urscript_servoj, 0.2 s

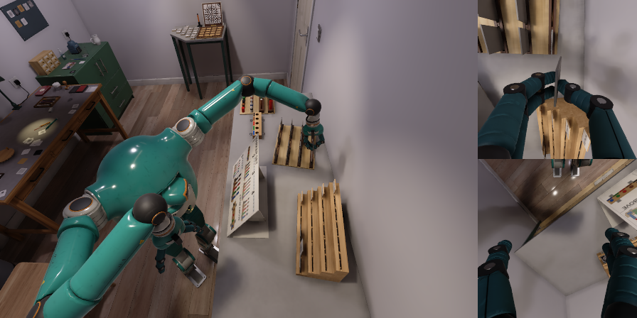R joints 104 57 -51 112 115 -110 -5, 352 -119 367, 0 0 -100, 0 100 0, 126, tips 0 -75 146, 12 74 147, -12 74 147. L joints 104 100 -112 74 -70 67 14, 439 634 192, 16 7 -98, 90 40 18, 0, tips 0 7 144, 12 -7 147, -12 -7 146. Torso joints 478. Base. Camera 686 -172 1041, -45 48 -76, 79 61 -8
servoj([1.8181, 0.9947, -0.8830, 1.9546, 2.0084, -1.9203, -0.0830]) # right
rq_move(0) # right
set_thumb([0.000, -0.075, 0.146]) # right
set_index([0.012, 0.074, 0.147]) # right
set_middle([-0.012, 0.074, 0.147]) # right
servoj([1.8074, 1.7381, -1.9465, 1.2929, -1.2144, 1.1607, 0.2441]) # left
rq_move(255) # left
set_thumb([0.000, 0.007, 0.144]) # left
set_index([0.012, -0.007, 0.147]) # left
set_middle([-0.012, -0.007, 0.146]) # left
set_torso([0.478])
set_base([0.000, 0.000, 0.0000])

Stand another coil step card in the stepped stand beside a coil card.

servoj([1.8201, 0.9953, -0.8819, 1.9542, 2.0087, -1.9210, -0.0832]) # right
servoj([1.8716, 1.6716, -1.9734, 1.3532, -1.2222, 1.1952, 0.3846]) # left
set_thumb([0.000, -0.020, 0.127]) # left
set_index([0.012, 0.016, 0.133]) # left
set_middle([-0.012, 0.015, 0.134]) # left
set_base([0.000, 0.000, 0.0002])
